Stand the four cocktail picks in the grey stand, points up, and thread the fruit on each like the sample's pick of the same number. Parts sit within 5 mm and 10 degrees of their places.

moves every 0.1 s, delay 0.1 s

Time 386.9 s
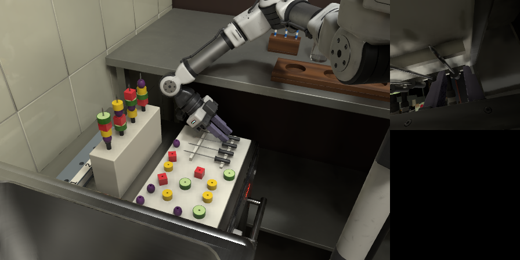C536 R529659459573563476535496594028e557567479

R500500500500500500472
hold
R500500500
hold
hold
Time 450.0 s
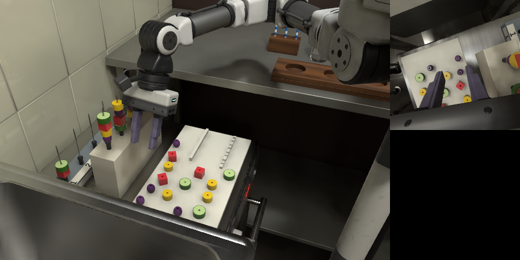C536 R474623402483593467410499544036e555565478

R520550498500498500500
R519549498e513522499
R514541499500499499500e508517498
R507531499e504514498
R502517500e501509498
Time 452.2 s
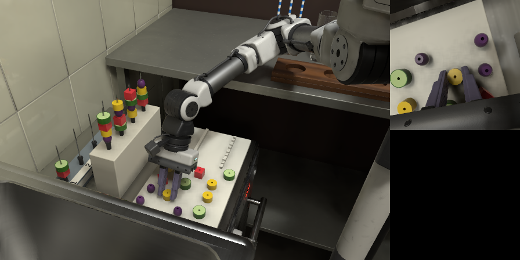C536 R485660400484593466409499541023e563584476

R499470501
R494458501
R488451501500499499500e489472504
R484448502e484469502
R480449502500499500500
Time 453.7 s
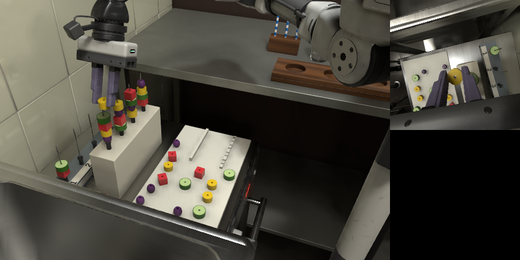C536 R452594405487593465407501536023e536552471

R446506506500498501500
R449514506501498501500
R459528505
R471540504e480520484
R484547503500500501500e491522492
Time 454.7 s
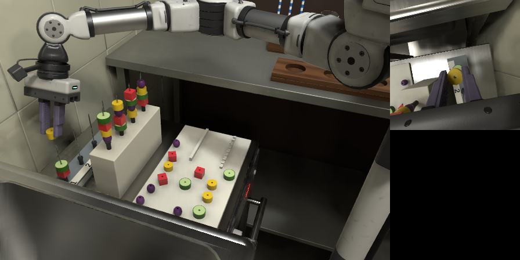C536 R421620409488592464405500531023e514565456

hold
hold
R501506500
R501511500501500500500
R500512500
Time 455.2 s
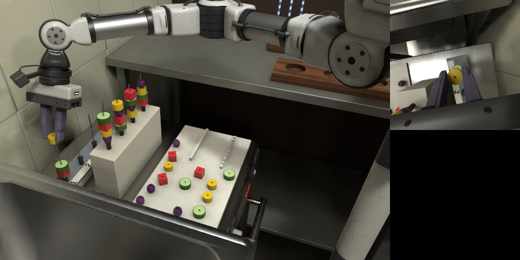C536 R421623409488593464405500531023e515567456

R500512499
R500520499
R500527500e498511497
R500529500e499511497
R500525500
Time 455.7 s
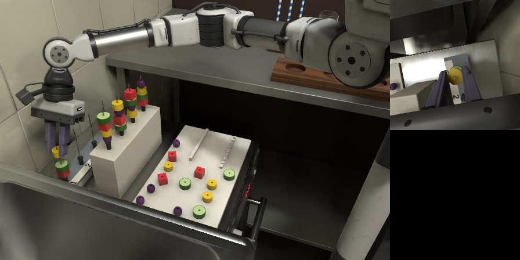C536 R421634409488593465405500531023e514571455

R500516500
R500508500500500500514
hold
hold
hold
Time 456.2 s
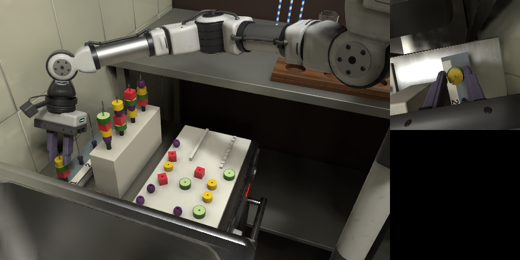C536 R421640409488593465405500531035e514575454

hold
R500500500
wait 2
R500485500
R501468500500500500494
R504455500500501500500e503475508
R506448498500503500500e504470509
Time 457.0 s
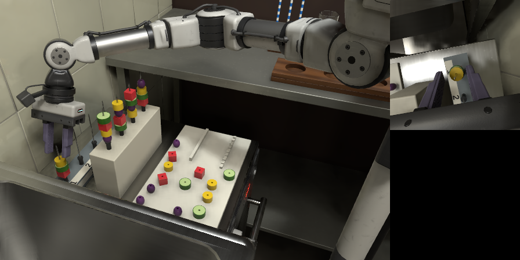C536 R421631409488593465405499532037e515572455

R510446498500504499500e508472510
R515447496500505499500e510473511
R524453494500508500500e518475516
R534461491499511500500e524478519
R543474489499513500500e530481521
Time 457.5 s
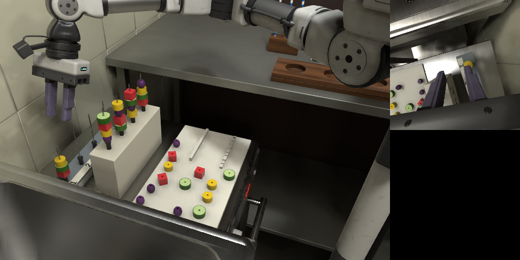C536 R430603406483593467409499542031e521557461

R549487487499514499500e535486522
R551500487500514499500e536491521
R550513487500514500500e533495517
R543528489499514500500
R534540491499513499500
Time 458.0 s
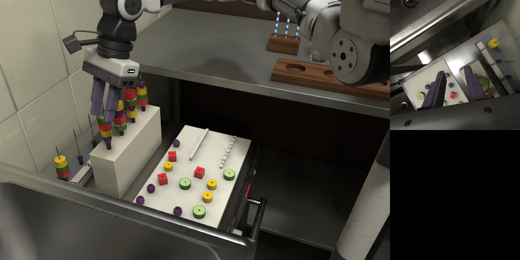C536 R456602399475593472424499565031e539550472

R523549494499510499500e511518506
R514553496500508500500e504522503
R510555497500507500500
R509555497500507500500e500529499
R508555498500507500500e500530498
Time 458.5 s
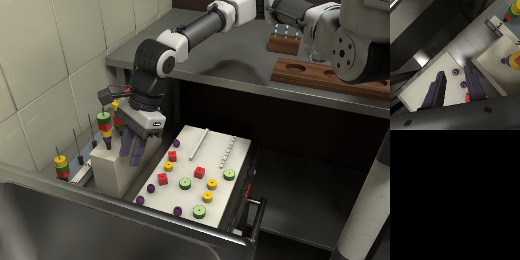C536 R466629396471593476437500577031e545561475

R507553498500507500500e501530498
R505544499500505500500e501526497
R503533500e501520497
R501518500500501500500e501510499
Re500504499
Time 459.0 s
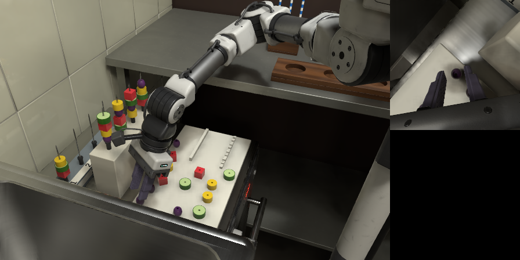C536 R469653396469593479443500582031e545575474

R500500500
hold
R500502500
R500510500
R500518500
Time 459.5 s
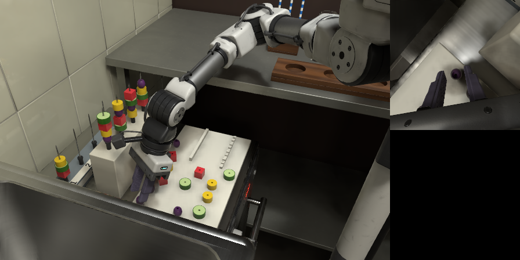C536 R469654396469593479444500583031e545576473

R500515500
R500508500
hold
hold
R500500500500500500485
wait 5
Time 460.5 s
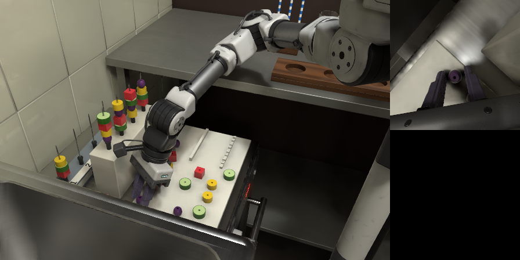C536 R469660396469593479444500583031e545580472

hold
hold
R500497500
R500485500
R500470500e499480504
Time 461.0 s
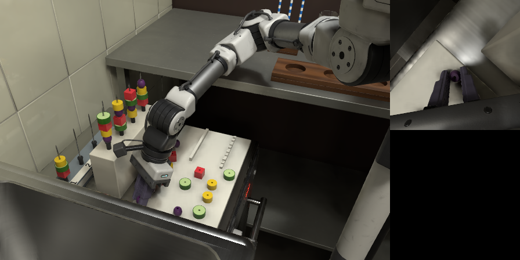C536 R469659396469593479444500583019e545580473

R500457500500499500500e499472505
R500448500e501467506
R500445500500499500500e502466505
R500445500500498500500e502467503
R500445500
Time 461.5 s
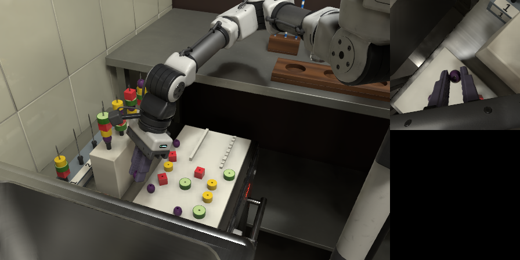C536 R469636396469593479443499582019e545565475

R498445500500498499500
R492446502500497499500e498474498
R484450504500496500500e495475496
R471460507500494500500e488484494
R459471510499492500500e480494491
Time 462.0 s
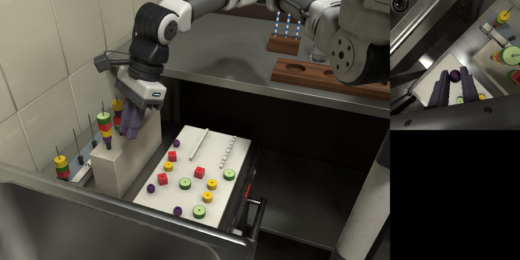C536 R465606397470593477439500579019e545550475

R451484513499491500500e472501487
R448494514500491500500e469506485
R447502514500491500500e468509483
R448509514500492501500
R453520512501492501500
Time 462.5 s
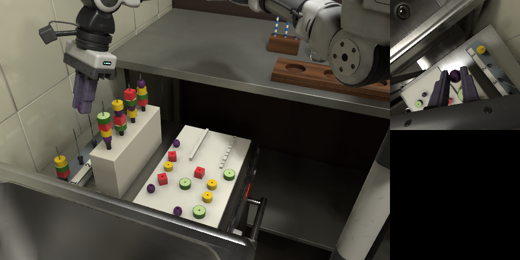C536 R440598404475593472426501568019e531550468

R460530511501493501500
R472540508500495501500e481521486
R483545505500497501500
R491540503
R496530502501499500500
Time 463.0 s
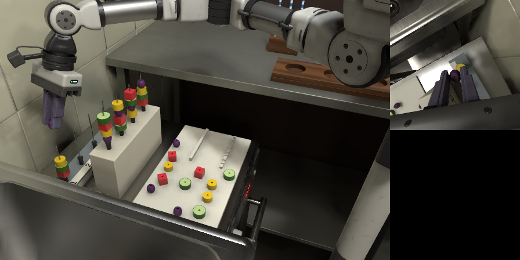C536 R422614409478592469419501559019e519561460

R498515501
hold
hold
hold
R500504500500500501500
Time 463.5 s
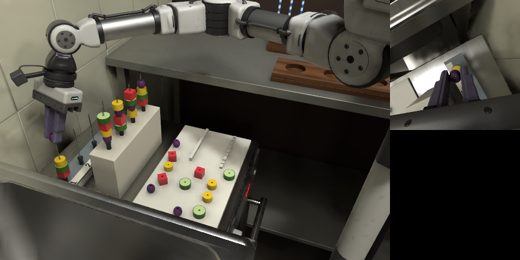C536 R421622409478593469419500558019e518566459

R500507499
R501510499
R500511499e501503500
R500515500e501503500
R500518500
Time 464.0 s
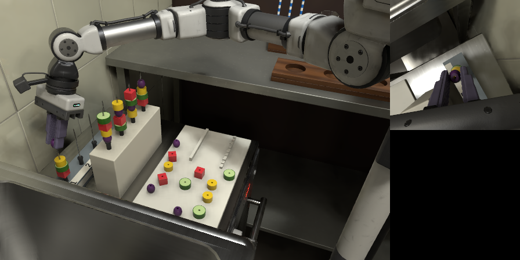C536 R421626409478593469419500558019e518568459

R500520500
R500517500
R500511500
R500506500500500500513
R500503500
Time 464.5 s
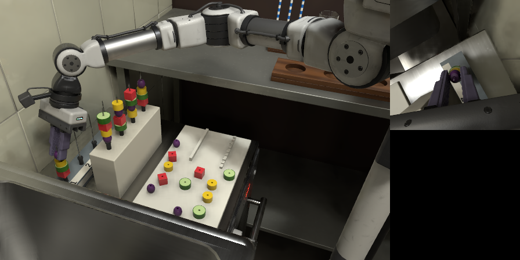C536 R421635409478592469418500558019e518572458

hold
hold
hold
hold
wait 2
R500485500
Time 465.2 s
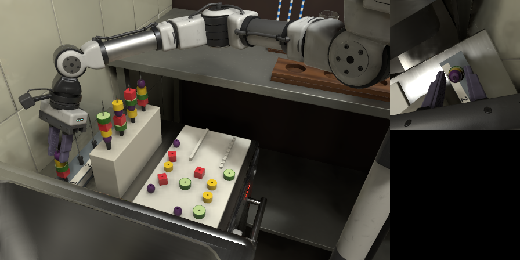C536 R421636409478593469418500558032e518572458

R501468500500500500504
R506455500500499500500e504476507
R511450499500497500500e505471508
R514447499500496500500e509473509
R518449498500495500500
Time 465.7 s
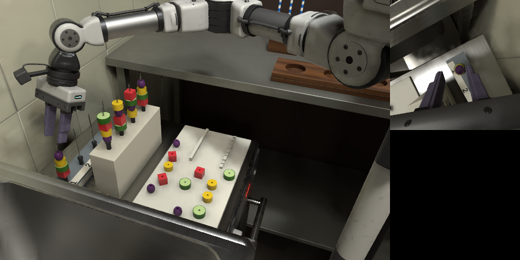C536 R423618409478592469417499556036e520563461

R525453497500495500500e515476511
R534460497500495499500
R543470496500496499500
R550482495500497499500e533493520
R554496495499497499500e536499520
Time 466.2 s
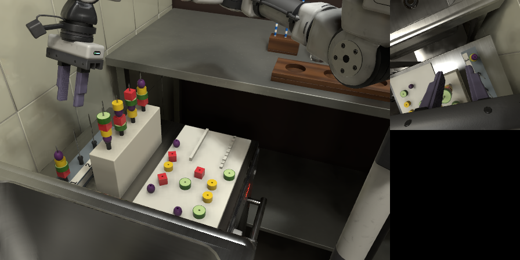C536 R439595407480593468413499549036e530552467

R554508495499497500500e537503518
R551521495500496499500e535512516
R547529495500496499500e532516513
R543535495499496499500e530519511
R540539496499496499500
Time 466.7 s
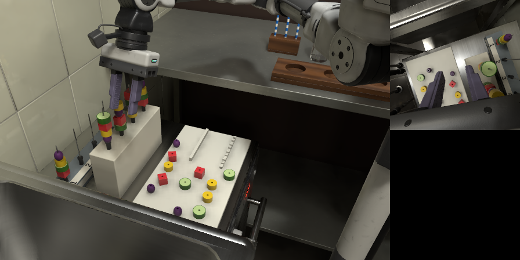C536 R464599404482593467410499544036e549555477

R538541496500495500500
R537542496500495500500e528520505
R537541496500496499500e528519504
R537541497500496499500e528520502
R537541497500496500500e530518501
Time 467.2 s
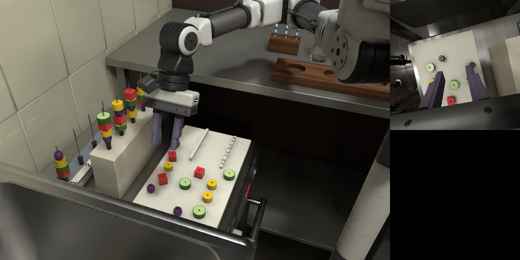C536 R487623401486593465407499537036e565567480

R537541496500496500500e529515500
R536541496500496499500
R534541497500496499500
R524536498500497500500
R514529498500498500500
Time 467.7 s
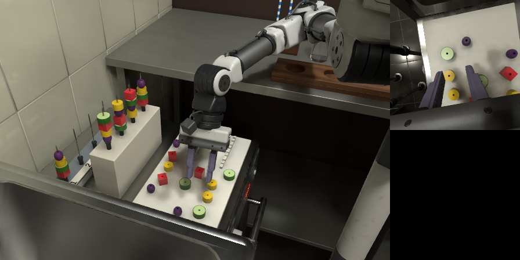C536 R507646399489593464404500529036e581577479

R506517500
hold
hold
hold
R499510501
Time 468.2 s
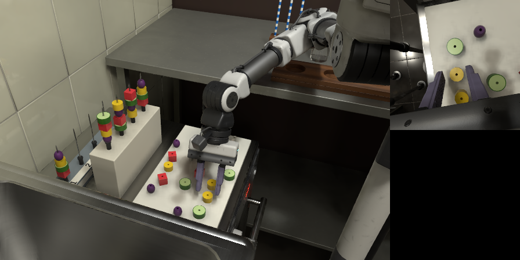C536 R510654399489593464404500528036e583580478

R499519501
R500516501
R500508500
hold
hold
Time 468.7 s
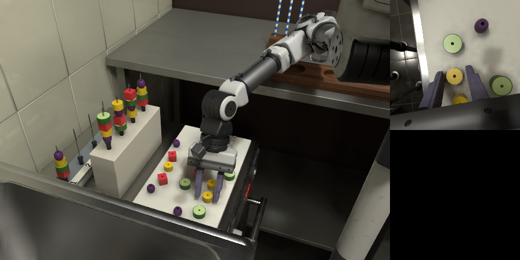C536 R510660399489593464404500528036e583583477

R500500500500500500485
hold
hold
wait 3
R500497500
R500485500500500500497
